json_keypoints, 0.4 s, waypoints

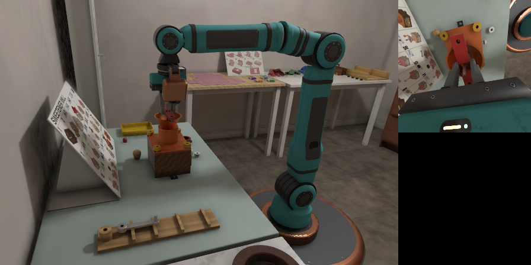R 603 -150 212, 1 0 -100, -98 20 -1, 25. Base. Camera 957 650 506, -47 -79 -39, -87 50 4
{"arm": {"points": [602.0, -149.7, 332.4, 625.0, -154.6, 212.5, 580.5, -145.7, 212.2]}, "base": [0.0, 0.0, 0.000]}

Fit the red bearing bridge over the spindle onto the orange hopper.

{"arm": {"points": [601.2, -149.9, 328.5, 619.0, -153.7, 208.7, 585.3, -146.9, 208.4]}, "base": [0.0, -0.1, 0.000]}
